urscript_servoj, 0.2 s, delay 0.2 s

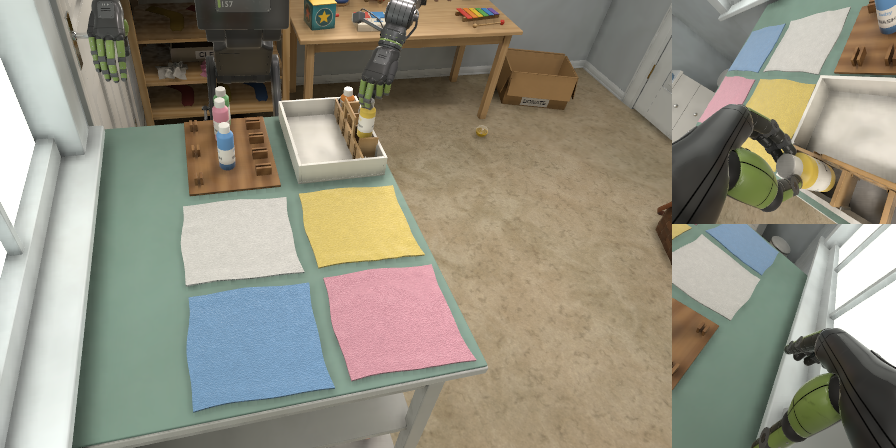R joints -16 147 9 108 119 -31 35, 500 -297 1062, 0 0 -100, 100 0 0, 96, tips 15 -12 123, 21 106 124, 4 106 125, -13 107 122, -28 104 102. L joints 97 60 -91 88 98 -59 -8, 558 295 975, 0 0 -100, -82 57 0, 19, tips 16 -28 124, 24 -62 125, 6 -62 125, -10 -43 56, -22 -42 50. Torso joints 362. Base. Camera 1691 -54 1682, -69 18 -70, 18 98 7
servoj([-0.2843, 2.5602, 0.1621, 1.8857, 2.0718, -0.5418, 0.6137]) # right
rq_move(0) # right
set_thumb([0.015, -0.012, 0.123]) # right
set_index([0.021, 0.106, 0.124]) # right
set_middle([0.004, 0.106, 0.125]) # right
set_ring([-0.013, 0.107, 0.122]) # right
set_little([-0.028, 0.104, 0.102]) # right
servoj([1.6969, 1.0542, -1.5845, 1.5390, 1.7166, -1.0269, -0.1445]) # left
rq_move(205) # left
set_thumb([0.016, -0.028, 0.124]) # left
set_index([0.024, -0.062, 0.125]) # left
set_middle([0.006, -0.062, 0.125]) # left
set_ring([-0.010, -0.043, 0.056]) # left
set_little([-0.022, -0.042, 0.050]) # left
set_torso([0.362])
set_base([0.000, 0.000, 0.0000])

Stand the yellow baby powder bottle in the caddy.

servoj([1.6210, 1.0612, -1.5948, 1.5518, 1.6826, -0.9485, -0.1484]) # left
rq_move(244) # left
set_thumb([0.018, -0.049, 0.118]) # left
set_index([0.022, -0.051, 0.121]) # left
set_middle([0.006, -0.052, 0.121]) # left
set_little([-0.021, -0.041, 0.051]) # left
set_base([0.000, 0.000, -0.0001])
